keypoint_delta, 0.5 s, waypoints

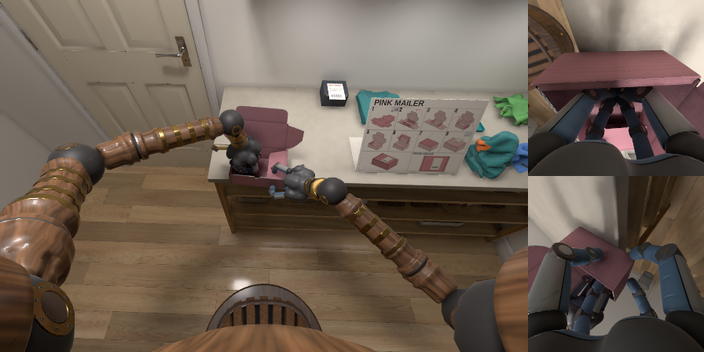R 70 817 490, -46 70 55, -70 10 -71, 72, tips 0 -45 179, 46 0 179, 0 46 179, -46 1 178. L -54 836 561, 18 98 5, -60 7 79, 0, tips 0 10 178, 7 -2 178, -3 -10 179, -10 1 180. Base. Head 0 58. Camera 1678, 0 85 53, 100 0 0

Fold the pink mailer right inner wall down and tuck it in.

R518522508465496489479480487t500500500i500500500m500500500r501500500 L501509500500501499500500499t500479487i468502477m502534475r535499475 B499500500
